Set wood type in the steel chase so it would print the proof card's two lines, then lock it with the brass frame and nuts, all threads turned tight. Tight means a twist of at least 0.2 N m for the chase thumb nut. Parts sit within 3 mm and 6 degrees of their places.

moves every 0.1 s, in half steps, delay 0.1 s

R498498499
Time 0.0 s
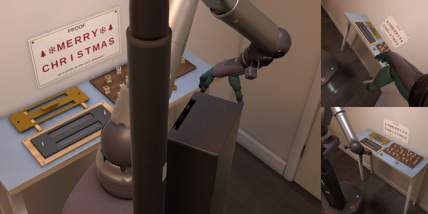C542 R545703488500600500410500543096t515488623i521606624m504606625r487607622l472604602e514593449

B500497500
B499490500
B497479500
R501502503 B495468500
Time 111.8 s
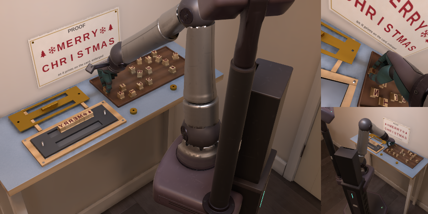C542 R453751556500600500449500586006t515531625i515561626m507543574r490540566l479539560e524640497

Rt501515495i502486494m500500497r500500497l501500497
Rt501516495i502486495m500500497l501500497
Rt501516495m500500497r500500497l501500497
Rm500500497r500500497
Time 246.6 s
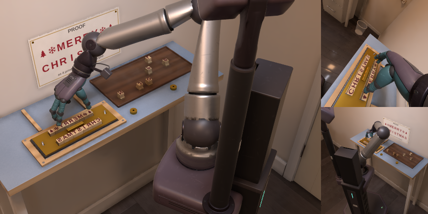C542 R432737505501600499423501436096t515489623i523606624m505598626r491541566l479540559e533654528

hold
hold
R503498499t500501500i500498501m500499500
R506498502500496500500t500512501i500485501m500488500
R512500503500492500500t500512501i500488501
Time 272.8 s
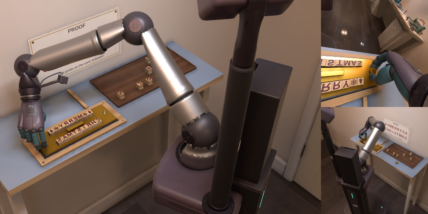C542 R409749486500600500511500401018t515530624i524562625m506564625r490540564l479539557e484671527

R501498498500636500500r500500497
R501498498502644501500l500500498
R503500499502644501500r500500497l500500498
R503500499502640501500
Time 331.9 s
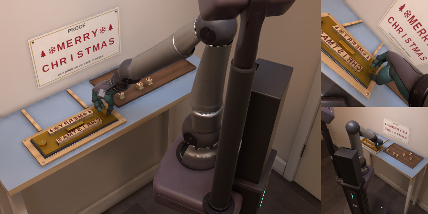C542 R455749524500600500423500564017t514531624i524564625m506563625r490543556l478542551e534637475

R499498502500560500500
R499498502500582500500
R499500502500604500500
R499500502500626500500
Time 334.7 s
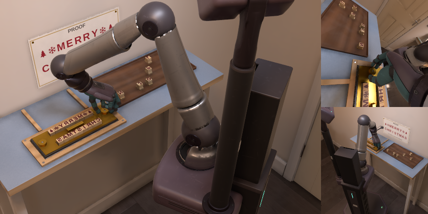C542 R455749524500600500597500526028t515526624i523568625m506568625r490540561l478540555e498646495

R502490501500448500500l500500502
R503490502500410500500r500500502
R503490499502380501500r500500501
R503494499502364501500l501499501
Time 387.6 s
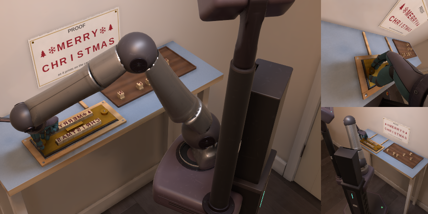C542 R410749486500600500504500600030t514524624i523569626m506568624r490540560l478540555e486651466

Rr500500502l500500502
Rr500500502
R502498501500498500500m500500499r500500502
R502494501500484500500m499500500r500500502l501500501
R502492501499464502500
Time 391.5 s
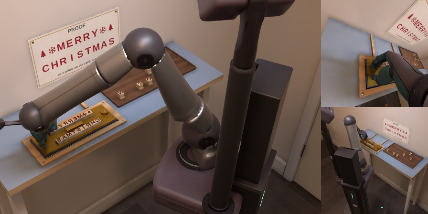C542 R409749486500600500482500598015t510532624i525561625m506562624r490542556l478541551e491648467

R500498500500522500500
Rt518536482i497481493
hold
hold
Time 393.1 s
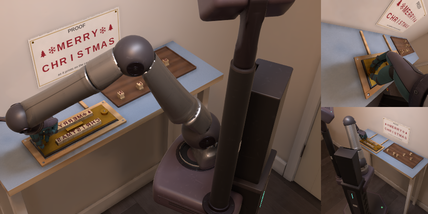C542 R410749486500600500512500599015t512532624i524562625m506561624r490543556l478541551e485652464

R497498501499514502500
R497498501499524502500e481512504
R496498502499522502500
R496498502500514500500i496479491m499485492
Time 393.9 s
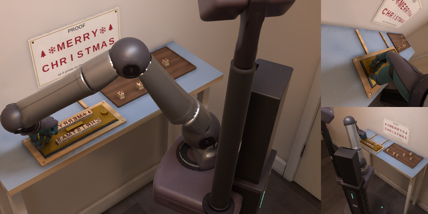C542 R410750485500600500523500597013t512533623i526563625m505558623r490543556l478541551e482654464

R496498502499514502500
R498498503501522503500m501490495
R498498503501522503500
hold
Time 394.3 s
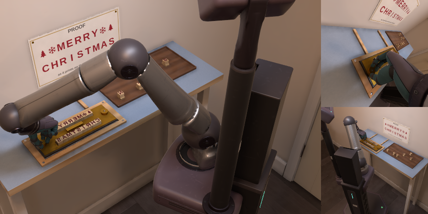C542 R410750485500600500530500595014t513533623i523564625m505557623r490543556l478541551e481654464

R492498505499506502500
hold
hold
Rt513527488i499483494m500494497
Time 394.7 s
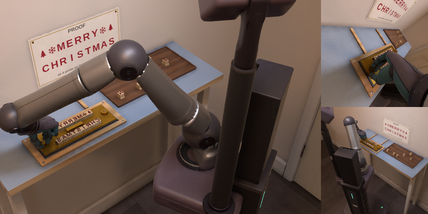C542 R410750485500600500534500594012t514533623i521564625m505556622r490543556l478541551e480655464

Rt505510497i500494498m500498499
Rt500499500i500501500m500501500
Rt500497500i500503500m500503500
Rt501496500i499505500m500505500
Rt503494500i501506500m501509501r500499504l500499502
Rt504495500i502506500m501509502l501498505
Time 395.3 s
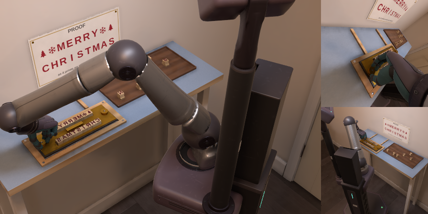C542 R409749485500600500534500594021t512529624i521568625m505560623r490543556l478541551e480655464

Rt502497501i503503500m501508502r500498507l500499504
Rt501500501i502500500m501503502r500499504
Rl500500502
Rt500501500i500498500m500498500r500500502
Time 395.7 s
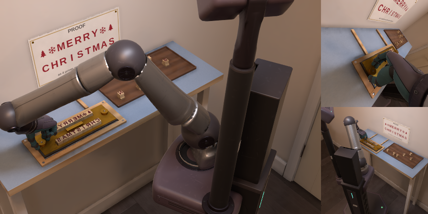C542 R409749486500600500534500594032t515524624i524573625m506570625r490541562l478540556e480655464

R504494500i500496500
R504488500t500494500i500503500m499506500r500500502l500500502
R503466502t500484500i500514500m500516500r500500502
R502444501500496500500
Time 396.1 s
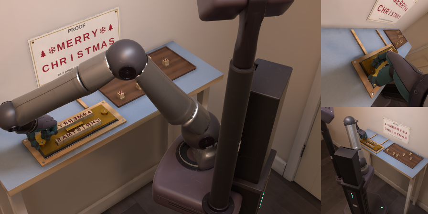C542 R409748486500600500534500594036t515522625i524572625m506572626r490541565l478540558e480655464

R503416499500484500500l501500501
R508396495500466500500
R510388492500442500500
R513394491502420501500
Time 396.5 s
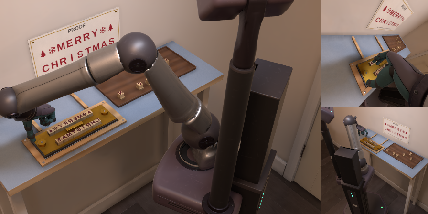C542 R409734485500600500522500598060t515510625i524584625m506584625r490541566l479540559e486651465

R514418490502406501500
R515442488502402501500
R513468487500406500500
R512484489500414500500
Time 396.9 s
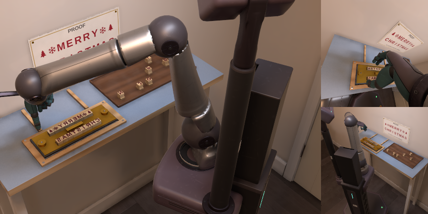C542 R411721483500600500468500595060t515509624i524584625m506584625r490541566l479540559e504642470

R510494492500436500500
R508498495502460501500
R504498498502480501500
hold
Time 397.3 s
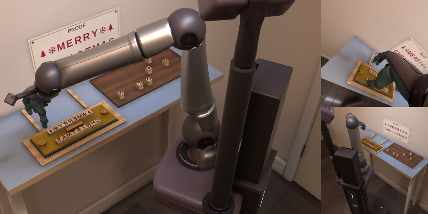C542 R413720482500600500437500577060t515509624i524584625m506584625r490541566l479540559e515639474

hold
hold
hold
hold
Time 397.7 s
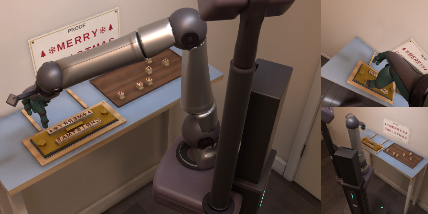C542 R412719482500600501435499576060t515509624i524584625m506584625r490541566l479540559e516639474

hold
hold
hold
hold
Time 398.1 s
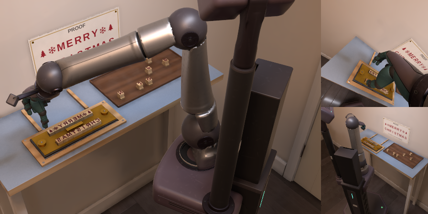C542 R412719482500600501435499576060t515509624i524584625m506584625r490541566l479540559e516639474

done
